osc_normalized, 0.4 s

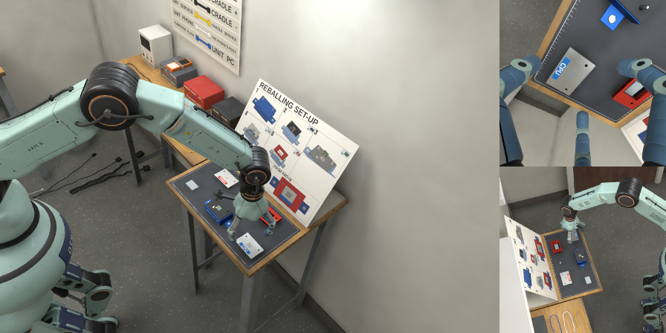R 568 -134 65, 0 1 -100, 89 45 0, 93, tips 0 -59 146, 44 26 146, -46 26 147. Base. Camera 328 -696 939, 26 65 -72, 95 -32 6

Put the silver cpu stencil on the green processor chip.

[0.053, -0.114, -0.111, -0.001, -0.001, -0.164, -0.09, 0.000, 0.034, 0.000, -0.010, -0.003, 0.000, 0.010, -0.006, 0.000, 0.000, 0.000, 0.000]
